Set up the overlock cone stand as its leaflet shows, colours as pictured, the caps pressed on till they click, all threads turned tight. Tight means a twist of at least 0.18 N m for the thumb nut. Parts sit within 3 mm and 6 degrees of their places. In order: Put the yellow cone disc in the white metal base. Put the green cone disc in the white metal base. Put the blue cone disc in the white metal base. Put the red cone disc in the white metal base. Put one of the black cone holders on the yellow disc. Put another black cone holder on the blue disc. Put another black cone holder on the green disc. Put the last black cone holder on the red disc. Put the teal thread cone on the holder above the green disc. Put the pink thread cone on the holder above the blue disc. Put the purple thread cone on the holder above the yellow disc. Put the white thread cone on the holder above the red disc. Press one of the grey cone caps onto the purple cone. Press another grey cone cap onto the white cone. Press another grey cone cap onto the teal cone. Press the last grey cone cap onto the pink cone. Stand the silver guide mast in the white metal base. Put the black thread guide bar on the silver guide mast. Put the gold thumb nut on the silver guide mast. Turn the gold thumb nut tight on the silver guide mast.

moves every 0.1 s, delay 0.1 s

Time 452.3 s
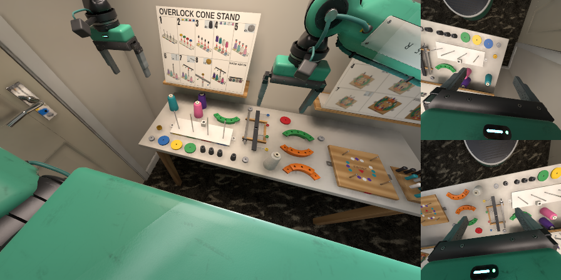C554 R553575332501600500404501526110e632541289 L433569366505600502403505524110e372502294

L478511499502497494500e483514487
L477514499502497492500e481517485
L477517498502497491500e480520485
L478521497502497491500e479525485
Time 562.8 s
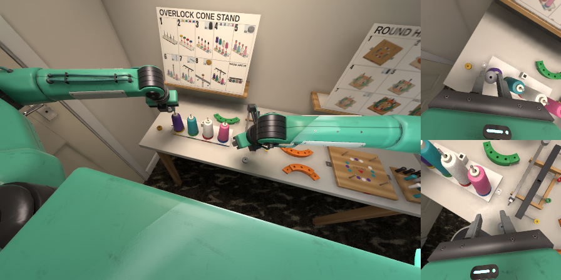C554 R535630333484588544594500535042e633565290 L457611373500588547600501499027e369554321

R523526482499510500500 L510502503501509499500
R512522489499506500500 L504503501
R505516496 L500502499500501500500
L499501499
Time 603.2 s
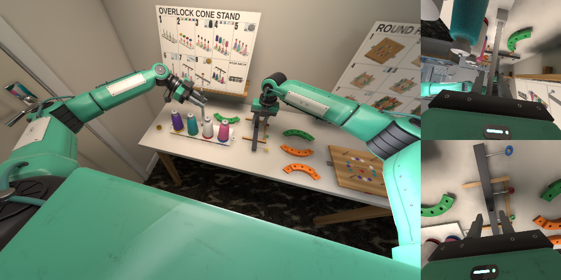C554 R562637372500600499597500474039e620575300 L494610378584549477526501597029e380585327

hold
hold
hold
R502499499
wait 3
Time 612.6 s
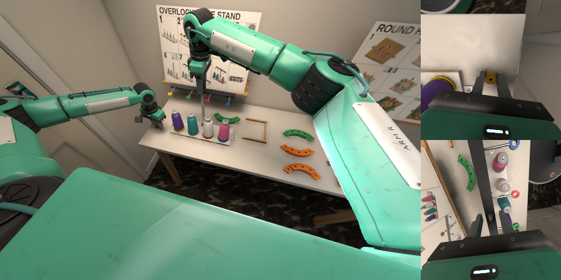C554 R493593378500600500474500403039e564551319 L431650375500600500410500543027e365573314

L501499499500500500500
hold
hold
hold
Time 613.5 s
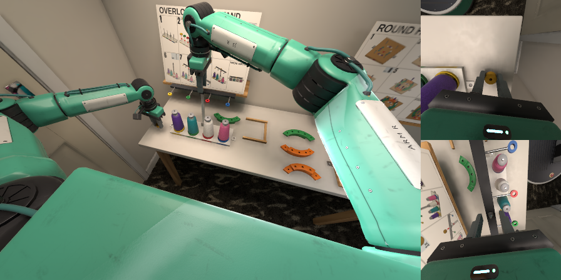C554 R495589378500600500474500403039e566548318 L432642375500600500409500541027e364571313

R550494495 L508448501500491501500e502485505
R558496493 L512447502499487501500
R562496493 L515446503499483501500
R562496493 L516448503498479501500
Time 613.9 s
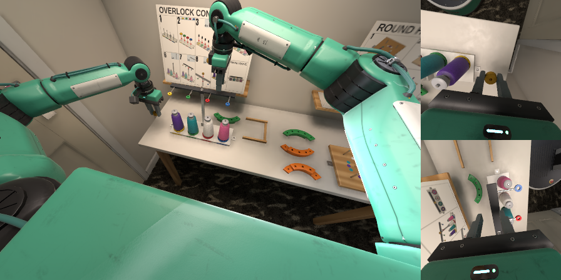C554 R517587376499600500474500403039e587548315 L436620376500600499403500524027e365565316

R561496492 L519449504498476500500
R559497492 L522450504499473500500
R553497493 L525451503499470501500
R546498495 L529453503499468501500
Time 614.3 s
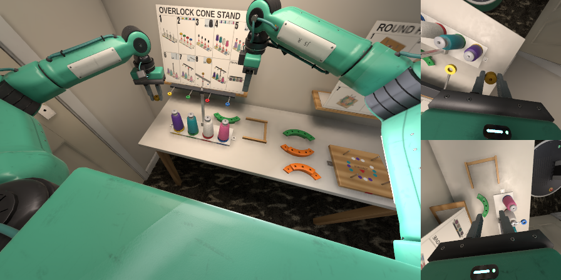C554 R541586373499600500474500403039e607549308 L444599378500600497401500485027e372560324

R534498496 L534458502499467500500e526484523
R523498496 L540465500500465500500e528484523
R512498497 L546473498501465500500e534485525
L550480497501466501500e537488525
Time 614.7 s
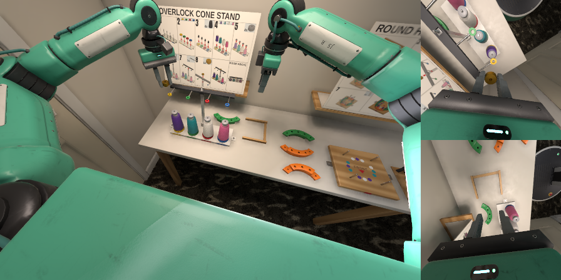C554 R552586372499600500474500403039e614550305 L460585379502600497420500440027e383554333

L552483498501467501500e540486524
L552486498501469501500e541478521
L549490498502471501500e538479517
L545493498502474501500e539485516
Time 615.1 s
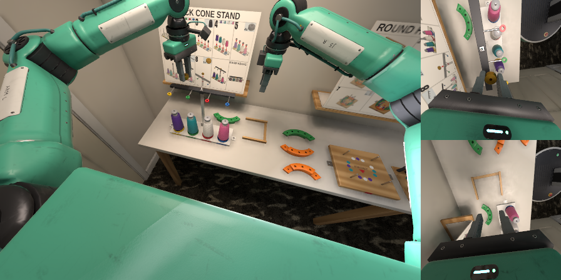C555 R552586372499600500474500403039e613549304 L481579379501600499454500411027e399546341

L534501498501480501500e530495512
L522507499500487501500
L510507499
L502503499
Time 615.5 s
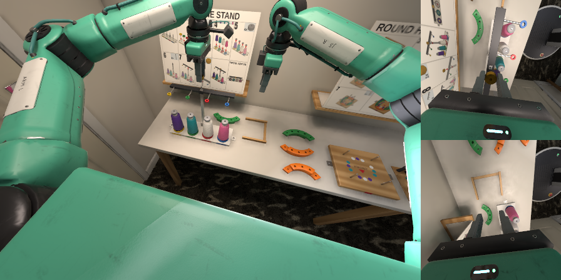C555 R552586372499600500474500403039e613549304 L492581379499600499474499404027e408545345

L500501498
L500500498501500500500
hold
hold
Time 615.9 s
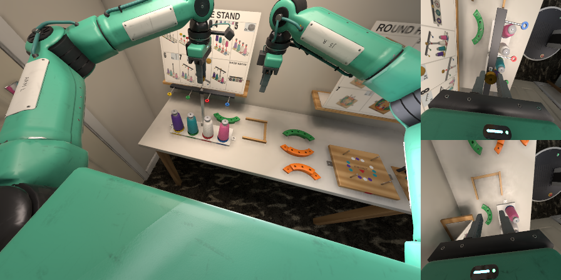C554 R552586372499600500474500403039e613549305 L492581379500600500474500404027e407545345

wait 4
R499500499
hold
hold
hold
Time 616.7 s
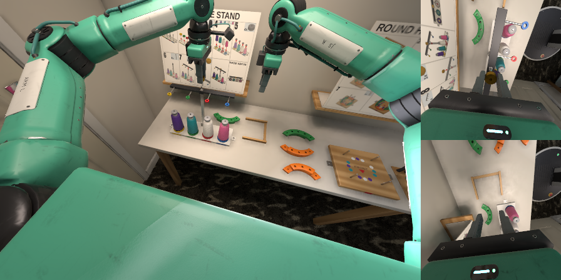C555 R551586372499600500474500403039e613549305 L492581379500600500474500404027e407545345

L500500499
L500503499
L500505499
L501505498
L501505498
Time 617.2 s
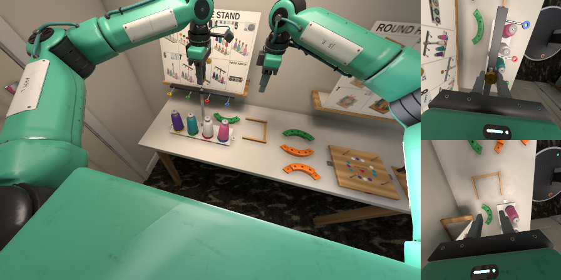C555 R551586372499600500474500403039e613549305 L492583379500600500474500404027e407546345

L500505499
L500505499
L500505499
L500504499
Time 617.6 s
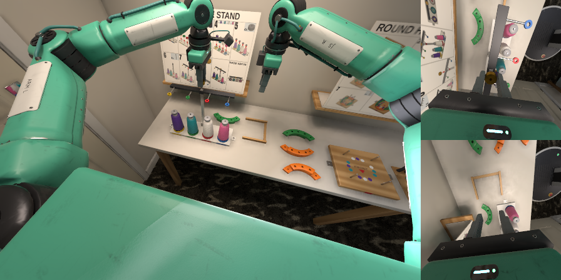C555 R551586372499600500474500403039e613549305 L492586379500600500474500404027e407547345

L500504499
L500505499
L500505498
L500505498
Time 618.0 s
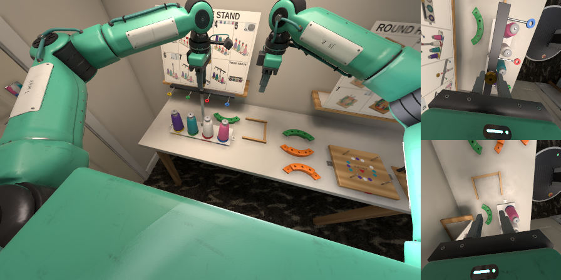C555 R551586372499600500474500403039e613549305 L492588379500600500474500404027e407549345

L501505499
L501505499
L501504499
L500499499
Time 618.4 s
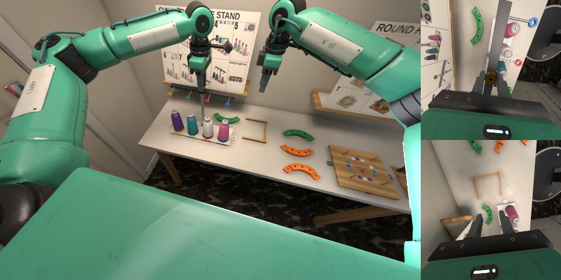C554 R551586373499600500474500403039e613549305 L492590379500600500474500404027e406550345

hold
hold
hold
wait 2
L500499498500522500500
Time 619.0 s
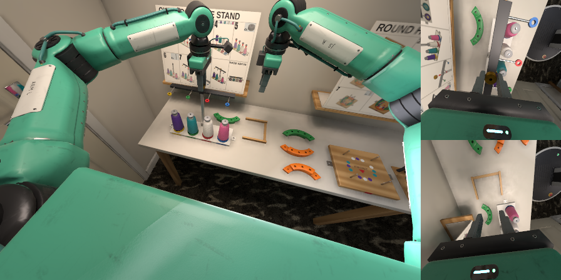C554 R551586373499600500474500403039e613549305 L492590379500600500474500404027e406550345

L500499498500545500500
L499499498500556500500
L499499498499557500500e502503501
L499499497499556500500
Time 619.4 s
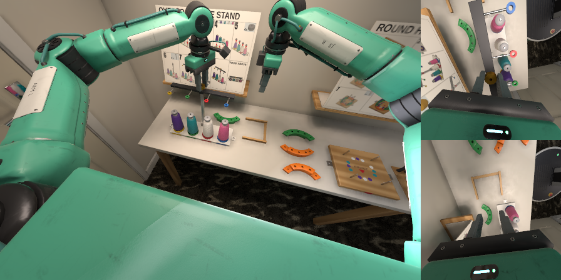C555 R551586372499600500474500403039e613549305 L492590378500600500423500437027e406551345

L499499497500556500500
L499499498499557500500e502503501
L499499499499557500500
L499499499499556500500
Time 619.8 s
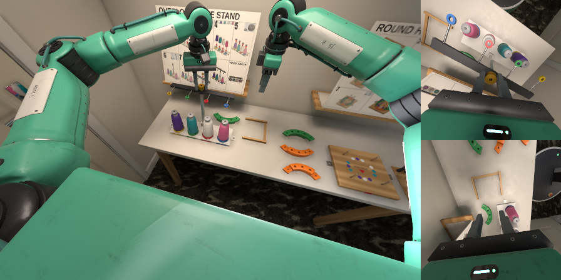C554 R551586372499600500474500403039e613549305 L491590378500600500401500513027e406553345

L499499499500556499500e500501500
L500499499500557499500
L500499499500557499500
L501499500499557499500
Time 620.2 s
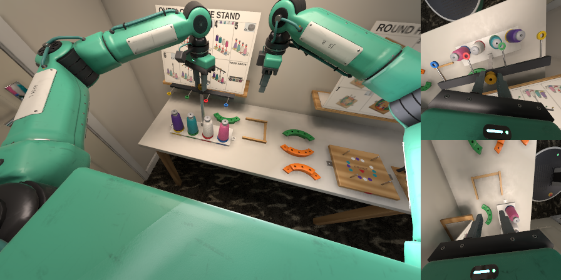C554 R551586372499600500474500403039e613549305 L491590378500600500442500581027e406553345

L500499500499557499500e502503501
L500499500500557499500
L500499499500557500500
L501499499500556500500e503501501
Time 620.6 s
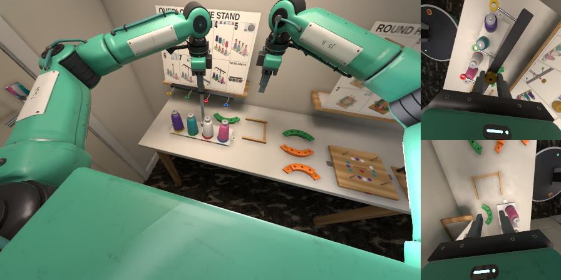C554 R551586372499600500474500403039e613550305 L490591379500600500520500598027e406555345

L501499500499556500500
L501499500499557500500
L501499499499557499500
L501499499500556499500e502502501
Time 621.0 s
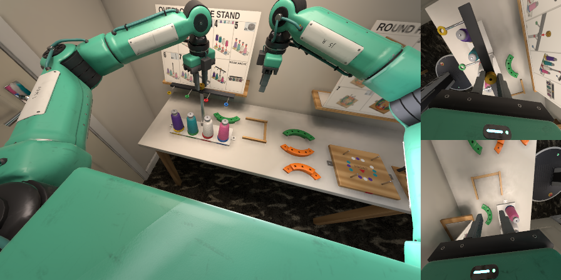C555 R551586372499600500474500403039e613549305 L491590379500600500585500552027e407555346

L501499499500556499500
L502499499500557500500
L502499498500557500500e503501501
L502499498500557499500
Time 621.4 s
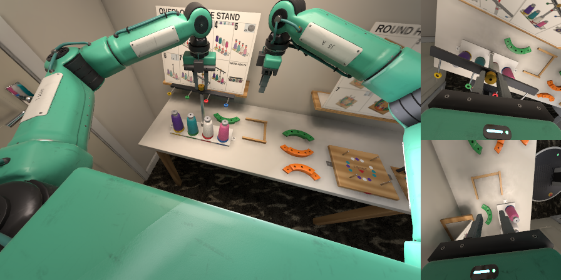C554 R551587372499600500474500403039e613550305 L491591379500600500596500474027e407556346

L501499498500553499510
L501499498500534499508
L501499499500513500500
hold
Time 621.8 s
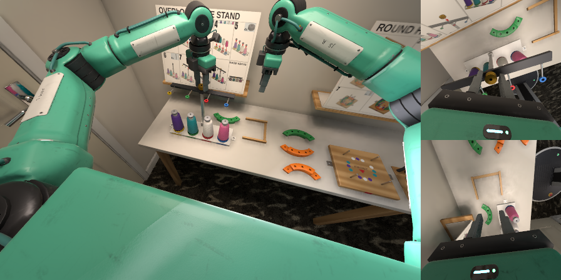C554 R551586372499600500474500403039e613549305 L492590379500600500564500423035e408556346

L500499499500496500500
L500499498500478500500e500499500
L500499498500459500500
L500499499500448500500
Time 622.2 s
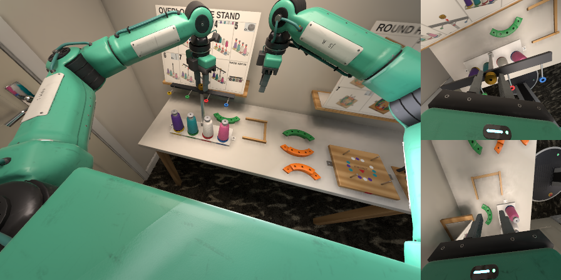C555 R551586372499600500474500403039e613549305 L492591379500600500578500438035e407556346

L500500499500446500500e501497500
L500499499500446501500
L500498498500445501500
L501498498500446500500
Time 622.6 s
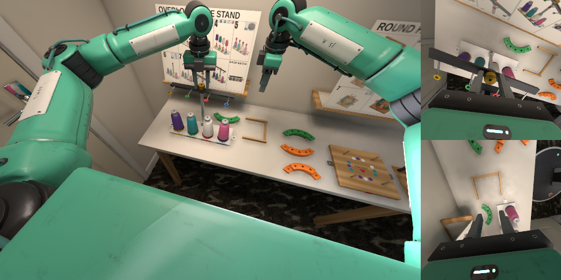C555 R551585372499600500474500403039e613549305 L491590379500600499599500511035e407554346

L500499498501446500500
L500499499501446501500e500497500
L500499499500445501500
L501499499500446500500
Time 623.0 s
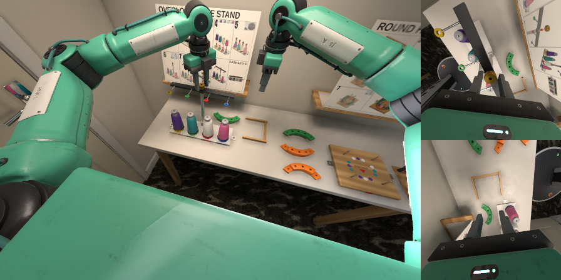C555 R551586372499600500474500403039e613549305 L491590379500600500563500578035e407554346

L500500498500446500500
L500499499500446501500e501496500
L500499499500446501500
L500498498500446500500
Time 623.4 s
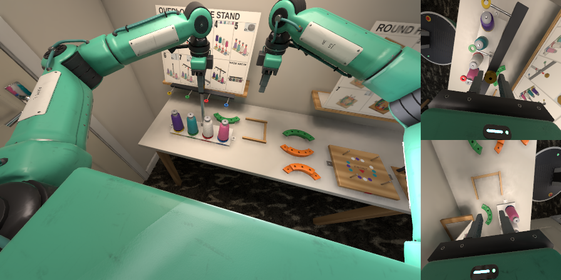C555 R551586372499600500474500403039e613549305 L491590379500600500489500599035e407553345

L500499498500446500500
L500499499500446500500
L500499499500445501500e503497501
L500499498500446501500
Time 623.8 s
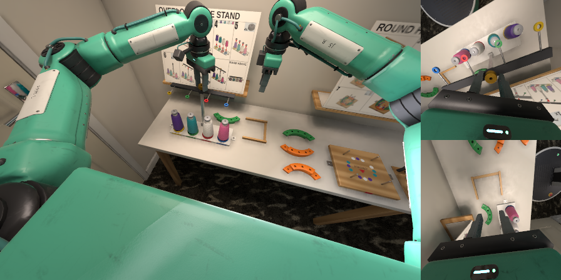C555 R551586372499600500474500403039e613549305 L491590379500600500422500563035e406553345

L500499498500446500500
L500499499501446500500e501497500
L500499499500446501500
L501498498500446501500
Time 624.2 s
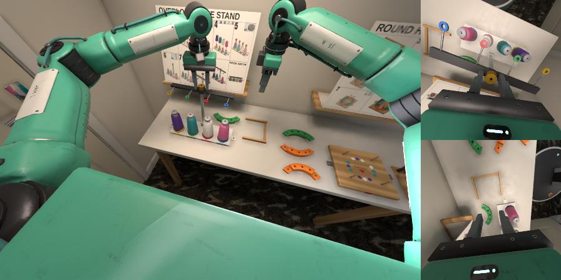C555 R551586372499600500474500403039e613549305 L491590379500600500401500489035e406551345

L501499498500446500500
L500499499501445500500e500498500
L499499499501446500500
L500499498500446501500
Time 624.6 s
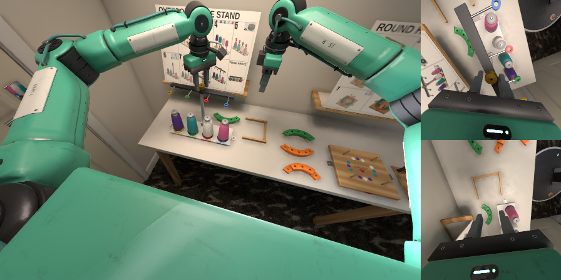C555 R551586372499600500474500403039e613549305 L491591379500600500438500422035e406551345

L500500498500450500500e501498500
L501499499500467500500
hold
hold
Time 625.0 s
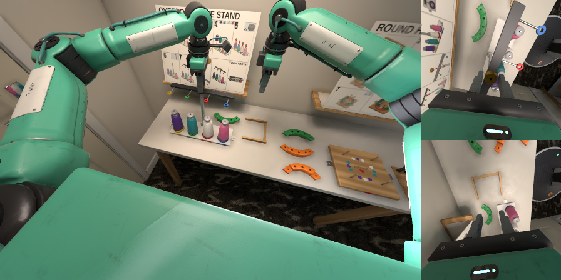C555 R551586372499600500474500403039e613549305 L491591379500600500491500400035e406550345

L500499499500500500465
hold
hold
hold
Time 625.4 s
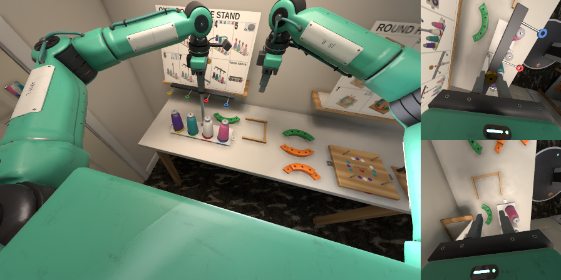C554 R551586373499600500474500403039e613549305 L491590379500600500491500400026e406550345

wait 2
L500499499501522500500
L500499499500544500500
L500499499500554500500e502503501
L501499498500554500500
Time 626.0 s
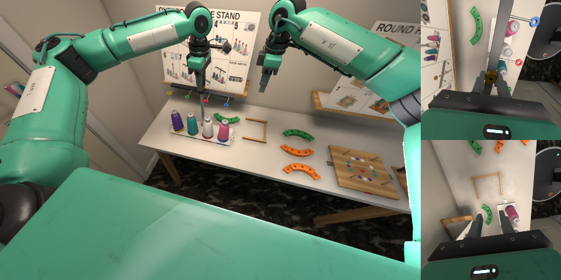C554 R551586373499600500474500403039e613549305 L491590379500600500453500412026e406551345

L500499498500554499500
L500499498500554499500e502502501
L500499499500554500500
L501499499500554500500
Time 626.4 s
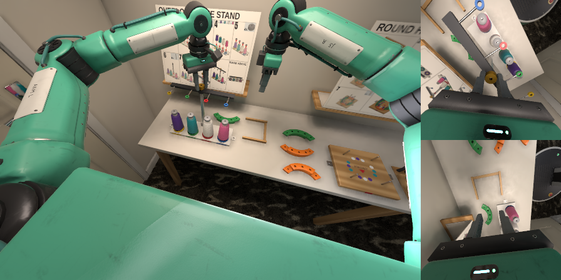C555 R551586372499600500474500403039e613549305 L491590379500600500404500471026e406552345

L501499499500554500500
L500499499500554500500e502502501
L500499498500555499500
L500499498500555499500
